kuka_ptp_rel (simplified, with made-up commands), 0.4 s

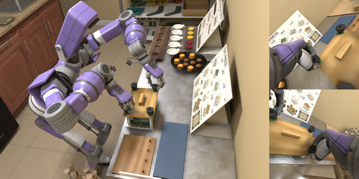R joints 150 53 -97 139 -104 97 -75, 426 -163 134, 0 0 -100, 93 -36 -1, 29, tips 13 24 124, 23 68 125, 6 67 125, -10 40 60. L joints 149 32 -104 109 78 -63 61, 538 18 134, 0 1 -100, -93 37 0, 29, tips 15 -25 124, 24 -69 125, 6 -68 125, -10 -40 60. Torso joints 334. Base. Camera 728 -914 936, -24 72 -65, 97 23 -10

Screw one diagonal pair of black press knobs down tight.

R: PTP_REL {A1 3.87, A2 -14.12, A3 -7.35, A4 -12.20, A5 16.65, A6 11.06, A7 38.44}
R: GRIP(13.8)
R: SET_thumb({thumb_x 0.3, thumb_y 1.1, thumb_z -0.1})
R: SET_ring({ring_x 0.0, ring_y 1.4, ring_z -2.6})
L: PTP_REL {A1 -10.04, A2 2.79, A3 9.53, A4 -12.19, A5 26.44, A6 3.53, A7 -61.62}
L: GRIP(13.9)
L: SET_thumb({thumb_x 0.0, thumb_y -4.5, thumb_z -1.2})
L: SET_index({index_x -0.5, index_y 2.9, index_z -0.2})
L: SET_middle({middle_x 0.0, middle_y 2.9, middle_z -0.8})
L: SET_ring({ring_x 0.0, ring_y -1.0, ring_z -2.4})
